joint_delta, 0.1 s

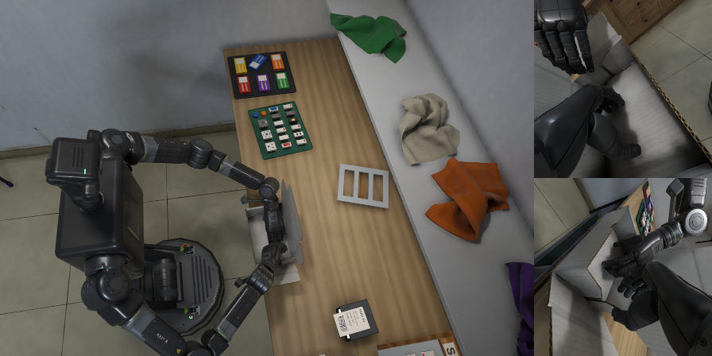R joints 44 41 -60 94 69 -40 -62, 517 -124 884, 54 1 -84, 1 100 2, 27, tips 15 26 124, 21 69 125, 4 67 125, -13 68 121, -27 69 109. L joints 52 14 -62 57 83 -61 -62, 507 11 817, 0 -1 -100, -4 100 -1, 74, tips 16 -2 124, 21 -91 125, 4 -91 125, -13 -91 122, -27 -93 108. Torso joints 375. Base. Camera 363 -472 2234, 11 46 -88, 98 -17 3

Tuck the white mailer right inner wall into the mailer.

R569503521473642374488507t500497500i500503500m500503500r500503500l500503500 L490499505485508506477499t497498500i500500500m500499501r500501500l500500500 B500500500
